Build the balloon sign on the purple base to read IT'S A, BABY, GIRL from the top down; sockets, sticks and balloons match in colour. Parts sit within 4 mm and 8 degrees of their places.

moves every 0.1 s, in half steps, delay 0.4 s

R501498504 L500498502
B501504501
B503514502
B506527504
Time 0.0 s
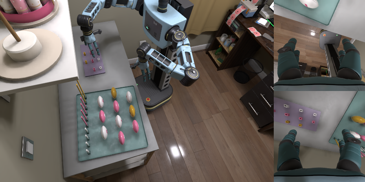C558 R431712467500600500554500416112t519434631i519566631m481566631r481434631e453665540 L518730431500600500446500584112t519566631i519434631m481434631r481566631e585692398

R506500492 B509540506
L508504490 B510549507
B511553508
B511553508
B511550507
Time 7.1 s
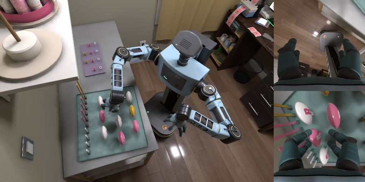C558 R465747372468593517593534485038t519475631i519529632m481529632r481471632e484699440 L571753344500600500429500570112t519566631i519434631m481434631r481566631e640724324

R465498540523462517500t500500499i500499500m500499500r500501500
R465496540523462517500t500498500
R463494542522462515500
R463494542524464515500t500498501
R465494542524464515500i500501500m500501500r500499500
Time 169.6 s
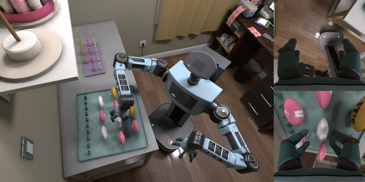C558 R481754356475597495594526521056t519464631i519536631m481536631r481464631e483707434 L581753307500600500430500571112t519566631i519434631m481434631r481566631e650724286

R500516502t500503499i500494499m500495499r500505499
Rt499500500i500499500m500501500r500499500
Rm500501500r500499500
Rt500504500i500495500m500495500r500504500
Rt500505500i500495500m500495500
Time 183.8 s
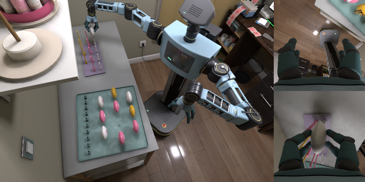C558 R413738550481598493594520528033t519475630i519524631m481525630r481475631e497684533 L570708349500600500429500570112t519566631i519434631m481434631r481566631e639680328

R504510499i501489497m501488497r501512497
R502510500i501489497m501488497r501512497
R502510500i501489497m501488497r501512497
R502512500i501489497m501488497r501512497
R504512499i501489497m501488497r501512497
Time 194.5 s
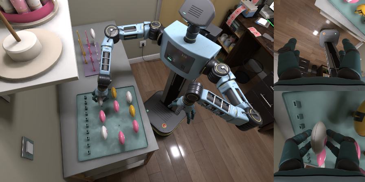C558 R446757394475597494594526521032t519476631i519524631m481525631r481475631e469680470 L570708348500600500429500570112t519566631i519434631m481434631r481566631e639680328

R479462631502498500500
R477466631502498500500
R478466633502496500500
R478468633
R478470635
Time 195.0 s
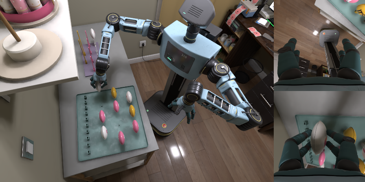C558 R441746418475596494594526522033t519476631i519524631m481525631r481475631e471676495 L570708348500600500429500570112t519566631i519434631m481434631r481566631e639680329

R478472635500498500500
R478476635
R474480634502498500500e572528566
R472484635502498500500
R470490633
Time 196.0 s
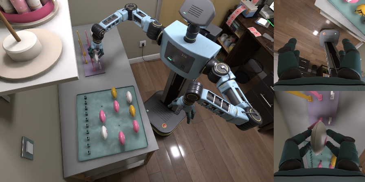C558 R431735476475597492593526526033t519476631i519524631m481525631r481475631e499684535 L570708348500600500429500570112t519566631i519434631m481434631r481566631e639680328

R469508623
R472508610
R479506580e498506499
R487504549e498504499
R495500522502500501500e498504499
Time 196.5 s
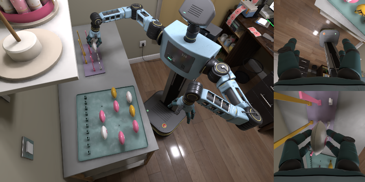C558 R423736506476597491593526528033t519476631i519524631m481525631r481475631e508687539 L570708348500600500429500570112t519566631i519434631m481434631r481566631e639679328

R500498508
hold
hold
hold
hold
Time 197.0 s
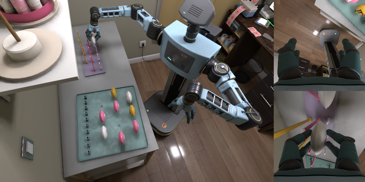C558 R419738522476597492593526528033t519476631i519524631m481525631r481475631e508688540 L570708349500600500429500570112t519566631i519434631m481434631r481566631e639680328

hold
R503496497
hold
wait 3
R505500505
R506500509
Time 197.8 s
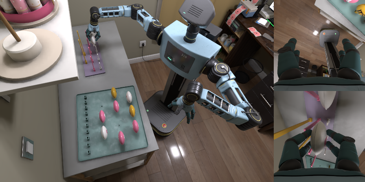C558 R419738522475597492593526528033t519476631i519524631m481525631r481475631e508688540 L570708349500600500429500570112t519566631i519434631m481434631r481566631e639680328

R507500513
R507502513
R507504513
R507506511
R504506509
R504506509
R506508507
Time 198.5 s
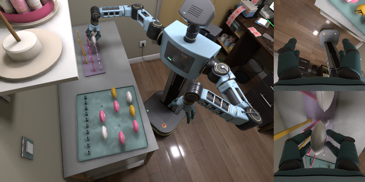C558 R420738524475597492592526528033t519476631i519524631m481525631r481475631e509688540 L570708349500600500429500570112t519566631i519434631m481434631r481566631e639680328

R505510505
R505512503
R502512501
R502512500
R502510500
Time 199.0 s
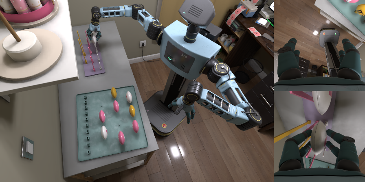C558 R420740526475597492592526528033t519476631i519524631m481525631r481475631e510688540 L570708349500600500429500570112t519566631i519434631m481434631r481566631e639680328

R504510501
R504512501
R504512501
R502512500
R502510500
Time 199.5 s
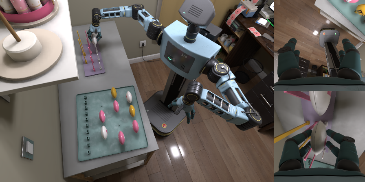C558 R420743526475597492593526528033t519476631i519524631m481525631r481475631e510688540 L570708348500600500429500570112t519566631i519434631m481434631r481566631e639680328

R502510500
R504512499
R504512499t500505499i500490497m500490497r500510498
Rt500502499i500497499m500497499r500503499
Rt500499500i500501500m500501500r500499500
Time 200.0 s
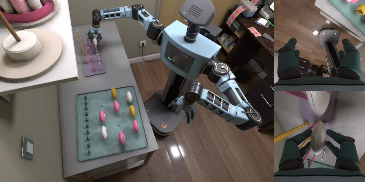C558 R420746526475597492593526528033t519476631i519524631m481525631r481475631e510688540 L570708348500600500429500570112t519566631i519434631m481434631r481566631e639680328

Rt500497500i500503500m500503500r500497500
Rt500495500i500505500m500505500r500495500
R502498501t500492500i500507500m500507500r500493500
Rt500494500m500505500
Rr500497500
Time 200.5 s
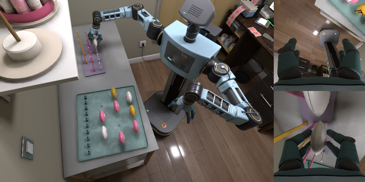C558 R420748526475597492593526528035t519475631i519526631m481526631r481474631e510688540 L570708349500600500429500570112t519566631i519434631m481434631r481566631e639680328

hold
hold
hold
hold
hold
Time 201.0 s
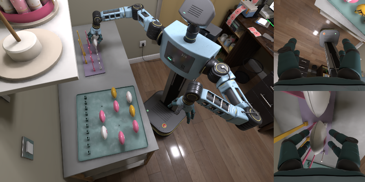C558 R420748526475597492593526528049t519467631i519532631m481532631r481468631e510688540 L570708349500600500429500570112t519566631i519434631m481434631r481566631e639680328

Rt500499500i500501500m500502500r500498500
R504490499t500497500i500504500m500504500r500496500
R502482500e502506500
R502476501
R504474499
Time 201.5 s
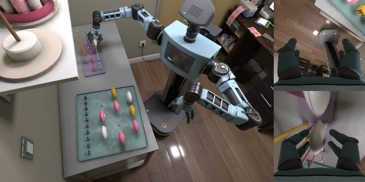C558 R420748526475597492593526528050t519467631i519533631m481533631r481468631e510688540 L570708349500600500429500570112t519566631i519434631m481434631r481566631e639680328

R512476483
R523478461501502498500
R535484433
R546490412e509500504
R556494395501500498500e507502502
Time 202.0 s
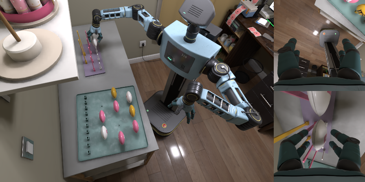C558 R421744526475597492592526528056t519464631i519536631m481536631r481464631e510689540 L570708348500600500429500570112t519566631i519434631m481434631r481566631e639680328

R561496383e504504501
R564500379501502496500e493500498
R566504378
R567506380
R569508380500502498500
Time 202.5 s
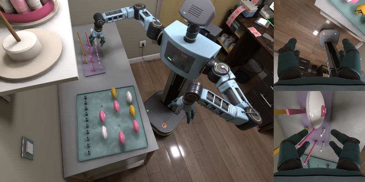C558 R429742509476597494593524527056t519464631i519537631m481536631r481464631e513688541 L570708348500600500429500570112t519566631i519434631m481434631r481566631e639680328

R571508381e458494480
R571508381499502496500
R571508381500502498500
R574510383500502498500
R575510382500502498500
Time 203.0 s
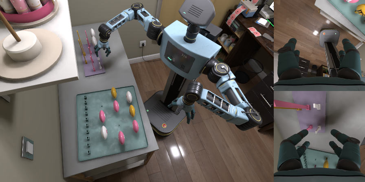C558 R443743482477597496594523526056t519464631i519537631m481536631r481464631e509687540 L570708348500600500429500570112t519566631i519434631m481434631r481566631e639680328

R576510384
R576510386
R581512387498502500500
R583512388e419472384 Le500500498
R586510390e426472370
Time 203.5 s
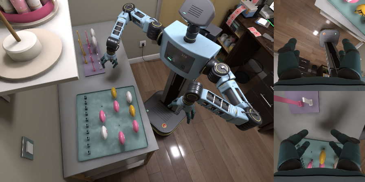C558 R458745456478598497595522524056t519464631i519537631m481536631r481464631e495683532 L570708348500600500429500570112t519566631i519434631m481434631r481566631e639680328

R587510394498500500500e438472359
R587510396496500501500
R588510399496502501500
R587508402496502501500
R581508412496500501500
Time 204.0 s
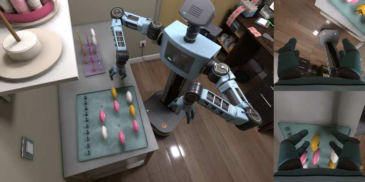C558 R475748431477597497595523523056t519464631i519537631m481536631r481464631e476678509 L570708348500600500429500570112t519566631i519434631m481434631r481566631e639680328

R570506425496500501500
R549506449496500501500e507500422
R531502469
hold
R505500497498500500500
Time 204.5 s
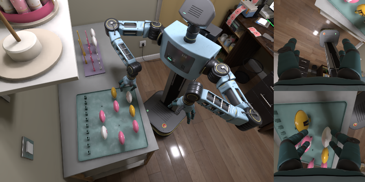C558 R493750410476597496594525522056t519464631i519537631m481536631r481464631e469675477 L570708348500600500429500570112t519566631i519434631m481434631r481566631e639680328

hold
hold
hold
hold
hold
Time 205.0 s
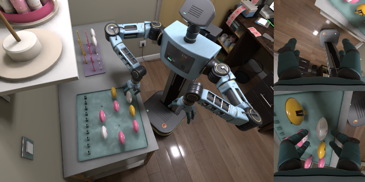C558 R499751404475597495594526521056t519464631i519537631m481536631r481464631e470675466 L570708348500600500429500570112t519566631i519434631m481434631r481566631e639680328

R501500504
R499500504
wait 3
R500510502
R499522502
R499542502
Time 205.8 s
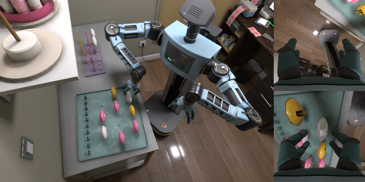C558 R498751404475597495594526521056t519464631i519537631m481536631r481464631e470676467 L570708348500600500429500570112t519566631i519434631m481434631r481566631e639680328

R496554501
R496560501
R496556501t500503500i500496500m500496500r500504500
R499546502i500494500m500494500r500506500
R499532502i500496500m500496500r500503500
R500516502t500503500i500495500m500495500r500505500
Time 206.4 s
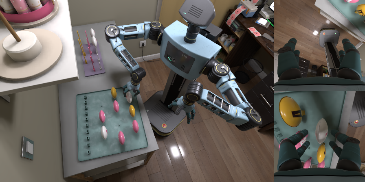C558 R498757404475597495594526521056t519464631i519537631m481536631r481464631e470679466 L570708348500600500429500570112t519566631i519434631m481434631r481566631e639680328

Rt500501500i500500501m500500501r500499500
Ri500501500m500501500
R500500502t500505500i500495500m500495500r500505500
Rr500505500
Ri500495500m500495500
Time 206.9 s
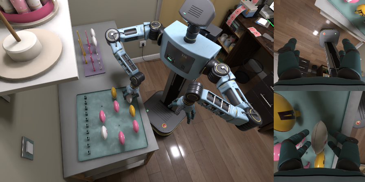C558 R497766404475597495594526521049t519467631i519532631m481532631r481468631e470684464 L570708348500600500429500570112t519566631i519434631m481434631r481566631e639680328

Rt500504500i500495500m500495500r500505500
Rt500504500i500495500m500495500r500505500
Rt500504500i500495500m500499500r500502500
Rt500501500i500497499m500497499r500503499
Rt500504499i500492498m500492498r500508498
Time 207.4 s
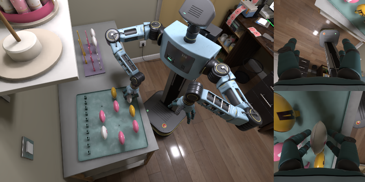C558 R497767404475597495594526521039t519473631i519527631m481527631r481472631e470684464 L570708348500600500429500570112t519566631i519434631m481434631r481566631e639680328

Rt500506498i500488496m500487496r500513496
Rt500505499i500491498m500490498r500510498
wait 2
R500490502
R499480502t500504499r500509498
R500468500i500492498m500491498
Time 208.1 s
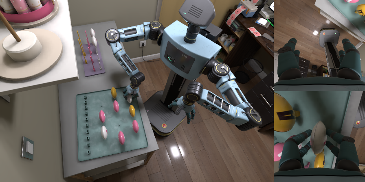C558 R497767404475597495594526521032t519476630i519523631m481524631r481475631e470684464 L570708348500600500429500570112t519566631i519434631m481434631r481566631e639680328

R502462501t500504499e499478502
R494460510e496474516
R481460523t500505498i500491497m500490497r500510497
R462460545t500506499i500490497m500489497r500511497
R444462564500498498500r500512497
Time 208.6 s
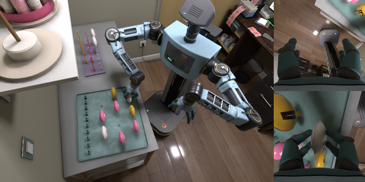C558 R497764404475597495594526521030t519476630i519523631m481524631r481476631e470682465 L570708348500600500429500570112t519566631i519434631m481434631r481566631e639680328

R428464584t500506499
R419468595502498500500
R414470602502498500500i500490497
R414472602
R415474604
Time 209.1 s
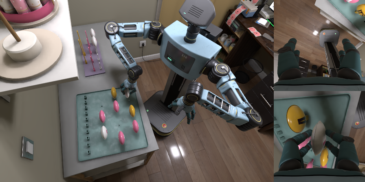C558 R491755410475597494594525521029t519477630i519522630m481523631r481477631e469677476 L570708348500600501429500570112t519566631i519434631m481434631r481566631e639680328

R417476605502498501500
R418476609
R418478609502498501500
R419480611500498502500e584530586
R421480611500498502500e577530567
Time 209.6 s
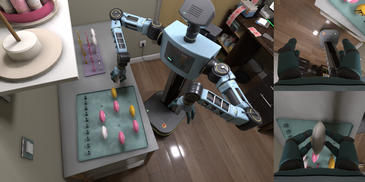C558 R473749432477597494594524523028t519477630i519522630m481523631r481477631e476678509 L570708348500600500429500570112t519566631i519434631m481434631r481566631e639680329

R423480610500498502500e572530556
R421480613502498501500e560522541
R421482613502498501500e551520532
R423482612
R423484612500498502500
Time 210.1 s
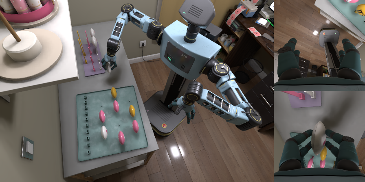C558 R455744456477597493594524525028t519477630i519522630m481523631r481477631e494684531 L570708348500600500429500570112t519566631i519434631m481434631r481566631e639680328

R425484612
R433486601501498504500e512504505
R442488589e504506501
R458490564
R475494539
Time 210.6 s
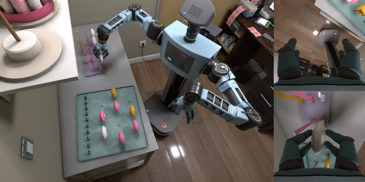C558 R438740480477597492593524527028t519477630i519522630m481523631r481477631e505688538 L570708348500600500429500570112t519566631i519434631m481434631r481566631e639680328

R488496517
hold
hold
hold
hold
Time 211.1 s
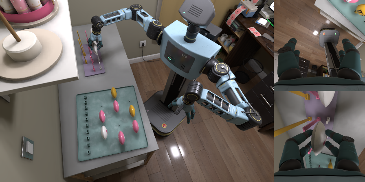C558 R426738498476597492593525528028t519477630i519522630m481523631r481477631e507688539 L570708349500600500429500570112t519566631i519434631m481434631r481566631e639680328

hold
R504498499
hold
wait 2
R504498501
R505498505
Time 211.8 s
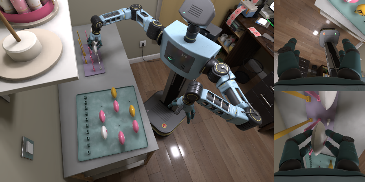C558 R426738498475597493593526528028t519477630i519522630m481523631r481477631e506688539 L570708348500600500429500570112t519566631i519434631m481434631r481566631e639680328

R506498509
R507498513
R509500512
R509502512
R509504510
R507504511
R507506511
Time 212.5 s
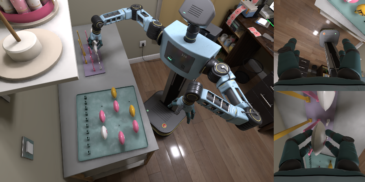C558 R426738499475597493593526527028t519477630i519522630m481523631r481477631e508688539 L570708348500600500429500570112t519566631i519434631m481434631r481566631e639680328

R506506509
R506508507
R505508505
R505510503
R502510501
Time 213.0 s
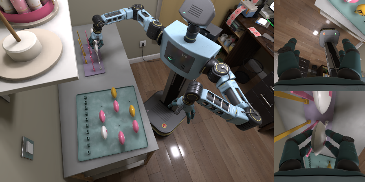C558 R427739502475597493593526527028t519477630i519522630m481523631r481477631e510689540 L570708348500600500429500570112t519566631i519434631m481434631r481566631e639680328

R502512500
R502512500
R504512499
R502510501
R502510501
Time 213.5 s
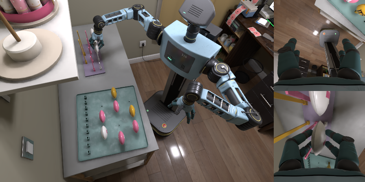C558 R428741503475597493593526527028t519477630i519522630m481523631r481477631e510689540 L570708348500600500429500570112t519566631i519434631m481434631r481566631e639680328

R502510501
R502512500e500510498
R502512500e500510498
R502510500e502508500
R502510501
